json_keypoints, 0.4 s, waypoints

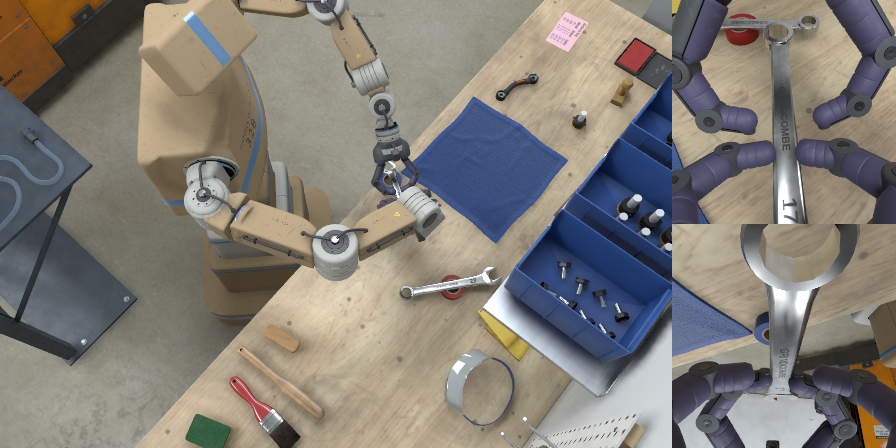R 452 -188 107, -14 58 -80, -97 -23 1, 38, tips 0 -27 129, 0 27 131. L 452 -178 103, 13 -73 -67, -98 -17 0, 12, tips 0 15 130, 0 -13 131. Camera 314 -850 1609, -2 37 -93, 100 -7 -5
{"right": {"points": [468.8, -257.8, 202.8, 479.9, -181.2, 106.7, 423.9, -194.2, 107.1], "thumb": [0.0, -27.3, 129.5], "index": [0.0, 26.8, 131.0]}, "left": {"points": [436.7, -90.1, 183.9, 436.5, -180.4, 103.3, 467.9, -174.8, 103.3], "thumb": [0.0, 15.4, 129.8], "index": [0.0, -13.1, 130.7]}}

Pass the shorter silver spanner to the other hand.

{"right": {"points": [468.5, -256.4, 198.7, 479.9, -179.7, 102.6, 423.8, -192.7, 102.9], "index": [0.0, 27.3, 131.1]}, "left": {"points": [437.0, -89.6, 184.0, 442.6, -178.9, 103.4, 462.3, -175.4, 103.4], "thumb": [0.0, -0.2, 119.6], "index": [0.0, 11.1, 113.4]}}
